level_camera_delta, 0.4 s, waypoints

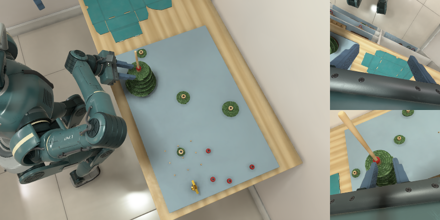R -128 933 479, 75 64 16, 21 1 -98, 34. L -451 771 689, 0 100 0, -58 0 82, 110. Base. Camera 1116, 0 94 33, 100 0 0

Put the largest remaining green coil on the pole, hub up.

R608533437500501500500 L501500500 B500500500
